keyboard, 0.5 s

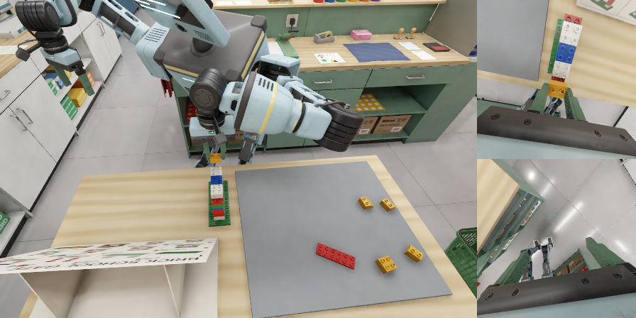R -535 405 702, 0 100 0, -87 0 49, 110. L -64 479 459, 1 100 0, -100 1 -8, 31. Base. Camera 625, 0 73 68, 100 0 0

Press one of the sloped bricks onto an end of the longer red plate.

L> a1 x30
